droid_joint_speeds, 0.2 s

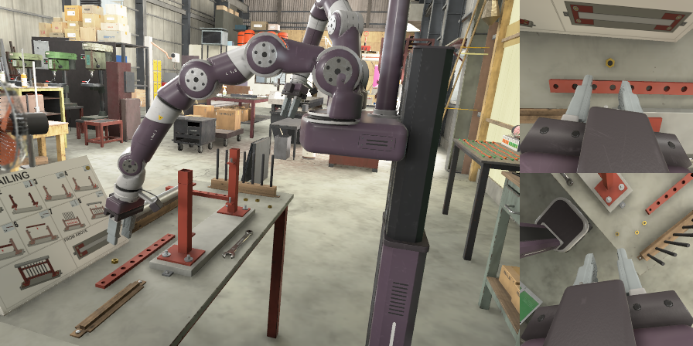R joints 56 18 16 113 27 44 -135, 297 -407 395, 18 29 -94, 85 -53 0, 32. L joints 10 80 19 48 15 19 -32, 591 260 91, 25 -4 -97, -15 -99 1, 40. Torso joints 888. Base. Camera -32 1077 527, 27 -93 -24, -96 -29 5

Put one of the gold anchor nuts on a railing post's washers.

[0.02, 0.54, -1.08, 0.62, 0.04, -0.08, -0.07, 0.66, -0.12, 1.54, -2.13, 0.42, -0.34, 0.11, 0.66, 0.57, -0.008, 0.000, 0.000, 0.00]
